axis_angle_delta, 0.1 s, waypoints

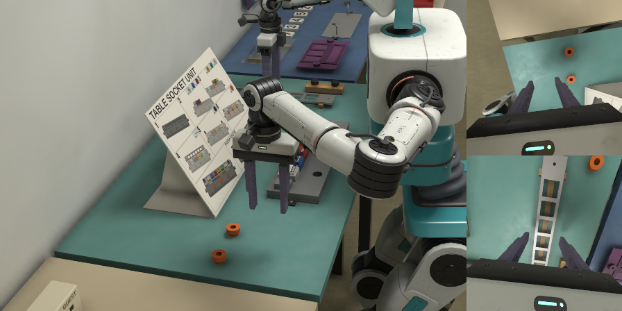R 431 -445 64, 0 0 -100, -18 -98 0, 81. L 350 330 123, 0 0 -100, 99 -17 0, 57. Base. Camera 171 1582 965, 17 -85 -49, -99 -16 -7

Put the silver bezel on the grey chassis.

right position: 0.1 0.0 -0.6; rotation: -0.69 -0.59 -0.43 0.4
left position: 0.0 0.0 0.0
base: 0.0 0.0 0.0
